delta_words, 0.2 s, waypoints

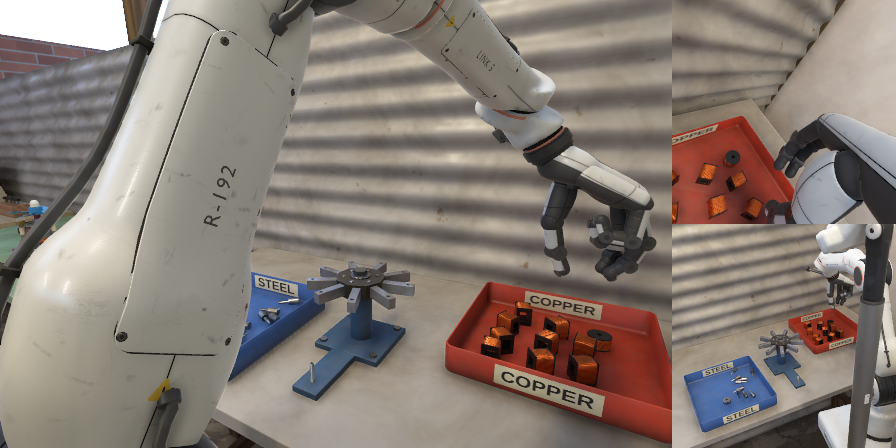R 389 218 557, 0 100 0, 99 0 -16, 44, tips 21 34 176, 34 99 178, 9 99 178, -14 57 94, -31 56 84. Base. Camera 414, -1 24 97, 100 3 0

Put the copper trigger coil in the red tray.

R left 1 near 1 open 1t500500500m500500500r500500500l500500499 B500500500
